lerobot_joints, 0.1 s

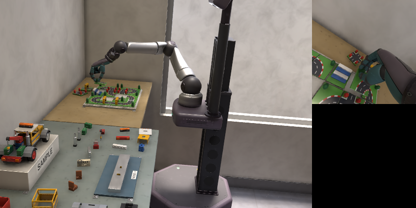R joints 64 63 97 95 -85 57 41, 618 -51 92, 8 9 -99, 100 1 8, 8, tips 15 34 124, 24 56 125, 6 58 125, -10 41 61, -22 40 55. Torso joints 493. Base. Camera 197 1762 623, 3 -94 -34, -100 -6 6
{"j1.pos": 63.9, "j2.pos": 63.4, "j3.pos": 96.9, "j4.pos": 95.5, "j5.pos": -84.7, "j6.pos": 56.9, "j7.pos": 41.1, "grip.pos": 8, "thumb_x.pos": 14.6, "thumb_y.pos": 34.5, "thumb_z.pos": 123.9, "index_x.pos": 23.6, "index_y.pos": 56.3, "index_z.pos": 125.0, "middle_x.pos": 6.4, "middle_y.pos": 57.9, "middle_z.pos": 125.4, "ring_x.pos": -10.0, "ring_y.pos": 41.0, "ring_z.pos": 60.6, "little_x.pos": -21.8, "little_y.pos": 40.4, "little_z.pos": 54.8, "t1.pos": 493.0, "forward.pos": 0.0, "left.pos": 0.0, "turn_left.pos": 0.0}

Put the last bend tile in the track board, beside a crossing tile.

{"j1.pos": 64.0, "j2.pos": 63.6, "j3.pos": 96.7, "j4.pos": 96.0, "j5.pos": -85.2, "j6.pos": 56.3, "j7.pos": 41.6, "grip.pos": 0, "thumb_x.pos": 14.2, "thumb_y.pos": 38.4, "thumb_z.pos": 122.9, "index_x.pos": 22.9, "index_y.pos": 55.8, "index_z.pos": 124.1, "middle_x.pos": 6.1, "middle_y.pos": 54.4, "middle_z.pos": 123.9, "ring_x.pos": -10.0, "ring_y.pos": 41.1, "ring_z.pos": 60.4, "little_x.pos": -21.5, "little_y.pos": 40.4, "little_z.pos": 54.7, "t1.pos": 492.9, "forward.pos": 0.1, "left.pos": -0.1, "turn_left.pos": 0.0}
